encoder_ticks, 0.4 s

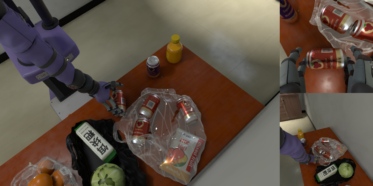R joints 6 43 19 130 -44 -15 84, 485 168 798, 28 42 -86, 83 -56 0, 126, tips 18 -73 147, 18 73 147, -18 65 151, -18 -64 151. Torso joints 531. Camera 922 28 1629, -42 25 -87, 64 76 -9
2120,2538,2260,3525,1543,1872,3007,126,18,-73,147,18,73,147,-18,65,151,-18,-64,151,531

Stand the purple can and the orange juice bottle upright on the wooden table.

2121,2576,2213,3555,1554,1760,2951,126,18,-72,147,18,73,147,-18,63,150,-18,-63,150,531
